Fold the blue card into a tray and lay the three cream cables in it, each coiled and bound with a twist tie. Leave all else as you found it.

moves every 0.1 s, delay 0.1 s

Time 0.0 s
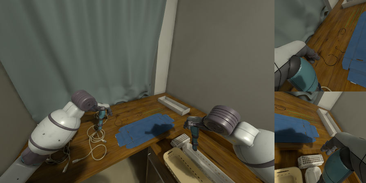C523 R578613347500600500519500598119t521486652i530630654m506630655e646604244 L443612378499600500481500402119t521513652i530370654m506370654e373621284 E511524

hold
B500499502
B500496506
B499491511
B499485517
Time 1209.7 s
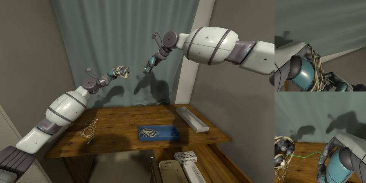C522 R513533409444580479500526597000t524551634i529565636m509556579e617512310 L481528410595471487487500401013t520457652i530424654m506424655e378598302 E500523

Lt502492498i500504498m500504498
Lt501497499i500502499m500502499
Lt500503501i500499501
Lm500498501
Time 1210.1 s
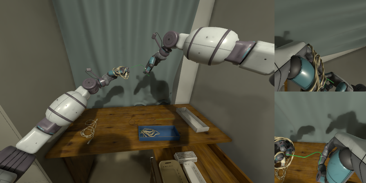C522 R513533409444580479500526597000t524551634i529565636m509556579e617512310 L481528410595471487487500401002t522450651i530427653m506428653e378598302 E500523

Lt500504501i500498501
Lt500504501
Lm500499501
hold
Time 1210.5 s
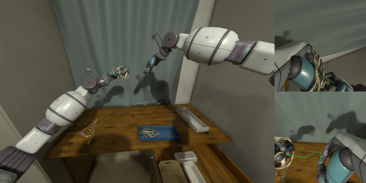C522 R513533409444580479500526597000t524551634i529565636m509556579e617512310 L481528410595471487487500401003t522451651i530426654m506428653e378598302 E500523

R497501500
R493503501 Lt500504501
R489504502
R488504502
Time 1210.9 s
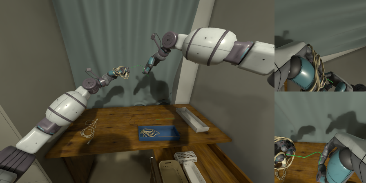C522 R512533409444580479500526597000t524551634i529565636m509556579e616512311 L481528411595471487487500401004t522451652i530426654m506428654e377598302 E500523

R488503502e493496503 L500500500
R489503501
R490503501
R490504501
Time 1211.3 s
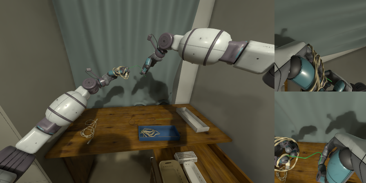C522 R507535410444580478500526596000t524551634i529565636m509556579e613510312 L481528410595471488487500401004t522452652i530426654m506428654e378598302 E500523

R492503501
hold
hold
hold
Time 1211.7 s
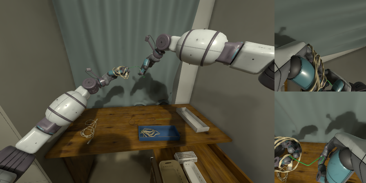C522 R504536410444580478500526596000t524551634i529565636m509556579e611511313 L481528410595471488487500401004t522452652i530426654m506428654e377598302 E500523

hold
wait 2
Lt500500501i500501500m500499500
Lt501491497i500507498m500503499
Lt502481493i500513496m500506498
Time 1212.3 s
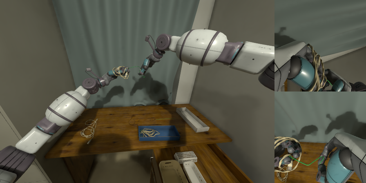C522 R504535410444580479500526597000t524551634i529565636m509556579e611511313 L481528410595471488487500401004t522452652i530426654m506428654e377598302 E500523

Lt503477490i500516494m500508497
Lt502478490
Lt502478490i499516494m500506497
Lt502478490
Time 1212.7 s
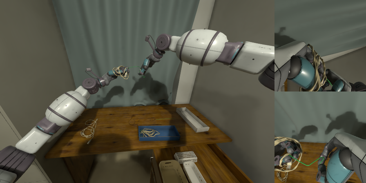C522 R504535410444580479500526597000t524551634i529565636m509556579e611511313 L481528410595471487487500401000t523448651i530428653m506433652e377598302 E500523

hold
Lt502477490i500517494
R501500500 Lt502479491i500516494m501504498
R504499500 Lt501488496i500510497m501500500
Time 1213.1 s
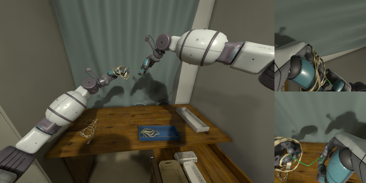C522 R504536410444580479500526597000t524551634i529565636m509556579e611511313 L481528410595471487487500401000t522448651i529428654m506434652e377598302 E500523

R507498500 Lt499504500i500500499m500493502
R508498500 Lt499512502i500495501m499489502
R508498500 Lt499514502i500494501m499489502
R507498500 Lt499515502i500493502m499491502
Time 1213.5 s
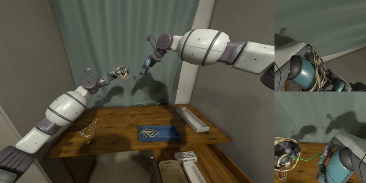C522 R506535410444580479500526597000t524551634i529565636m509556579e612511312 L481528410595471487487500401001t522450652i530428653m506429653e377598302 E500523

R507498500 Lt500515502m500491502
R508498500 Lt500515502i501496501m500490502
R508498500 Lt500515501i501496500m500490502
R508498500 Lt500515501m500490502
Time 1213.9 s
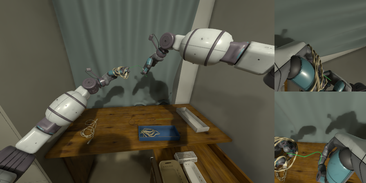C522 R509534410444580479500526597000t524551634i529565636m509556579e614511312 L481528410595471488487500401011t521456652i530423655m506426654e377598302 E500523

R507498500 Lt501515501m499489502
Lt501516502
Lt501517502m499488502
Lt501518502
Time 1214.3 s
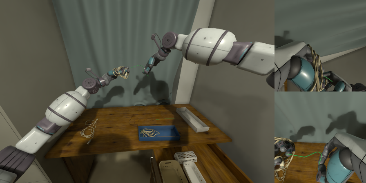C522 R512533410444580479500526597000t524551634i529565636m509556579e615512311 L481528410595471487487500401012t521457652i530423654m506425654e377598302 E500523

Lt501518502m499488502
Lt502519502m499488502
Li500495501m499487502
R497500500 Lt502519502
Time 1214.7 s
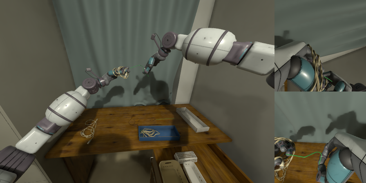C522 R512533410444580479500526597000t524551634i529565636m509556579e616512311 L481528410595471488487500401014t521458652i530423654m506425654e377598302 E500523

R494501500 Lt502520503m499487503
R492502500e496496501
R491502500
R491501500 Lm500488502
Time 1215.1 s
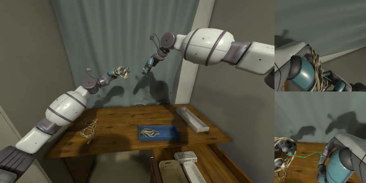C522 R510534410444580478500526596000t524551634i529565636m509556579e614511311 L481528410595471487487500401019t521462654i530423654m506423655e377598302 E500523

R492503501
R493503501
R492503501 Lt501515501i501495502
R492503501
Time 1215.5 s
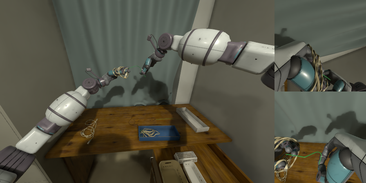C522 R507535411444580479500526597000t524551634i529565636m509556579e612511313 L481528410595471487487500401020t521463654i530423654m506423655e377598302 E500523

R492502501 Lt501515500
R494501500 Li500497500
Lt501515501m499488502
Lt501516501i500498500
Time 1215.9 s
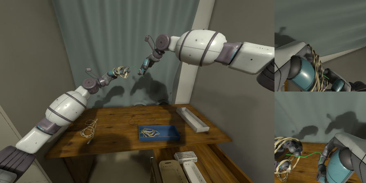C522 R503536411444580478500526597000t524551634i529565636m509556579e611511314 L481528410595471487487500401019t522461653i530421656m506423655e378598302 E500523

Li500497500m499488501
hold
hold
Lm499488502
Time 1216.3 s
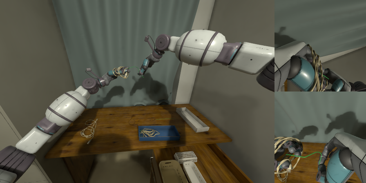C522 R503536411444580479500526597000t524551634i529565636m509556579e610511314 L481528410595471487487500401017t522461653i530423655m506423654e377598302 E500523

Lt500504501i500501500m500497501
Lt500498501i500504500m500503501
Lt500497500
Lt500496500i500504500m500504500
Lt500496500i500504500m500505500
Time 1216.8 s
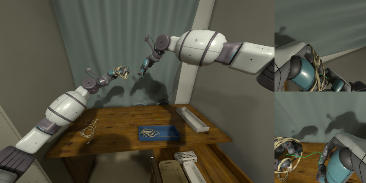C522 R503536411444580479500526597000t524551634i529565636m509556579e611511314 L481528410595471487487500401010t522457653i529427654m506427654e377598302 E500523

Li500504500
Lt500497500i500504500m500504500
Lt500496500i500505500m500504500
Lm500504500
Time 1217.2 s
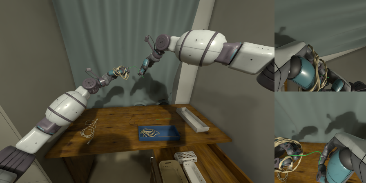C522 R503536411444580479500526597000t524551634i529565636m509556579e611511314 L481528410595471487487500401001t522453653i529431655m506432654e377598302 E500523

Lt500495500i500506500m500504500
Lt500493499i500507499m500505500
Lt500494498i500505498m500502499
Lt502481494i500512495m500507497
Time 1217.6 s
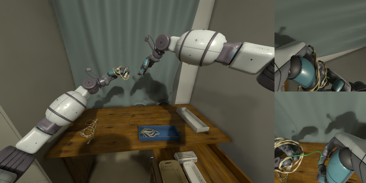C522 R503536411444580479500526597000t524551634i529565636m509556579e611511314 L481528410595471487487500401000t521454654i529433656m506435655e377598302 E500523

Lt503470489i499519492m501510495
Lt504465486i499522491m501512495
hold
Li500522490m500510495
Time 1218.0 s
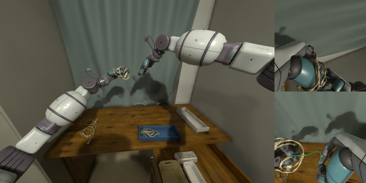C522 R503536411444580479500526597000t524551634i529565636m509556579e611511314 L481528410595471487487500401000t520452654i528435655m506437655e377598302 E500523

Li501522490
hold
Li499522490
hold
